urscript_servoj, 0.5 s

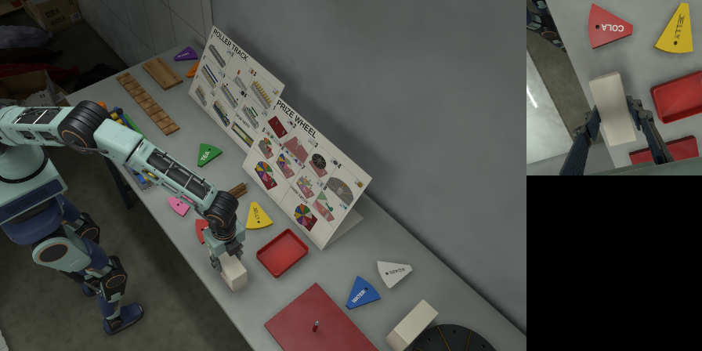R joints 60 62 0 60 0 59 -147, 357 -561 88, 0 0 -100, 100 -6 0, 51. Torso joints 445. Base. Camera 98 -1033 1223, 38 46 -80, 78 -62 1
servoj([1.0412, 1.0776, -0.0039, 1.0386, 0.0057, 1.0289, -2.5613])
rq_move(160)
set_torso([0.445])
set_base([0.000, 0.000, 0.0000])

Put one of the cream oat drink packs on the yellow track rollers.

servoj([1.0091, 0.8896, 0.0011, 1.2521, 0.0007, 1.0024, -2.5241])
rq_move(176)
set_base([0.000, 0.000, 0.0001])
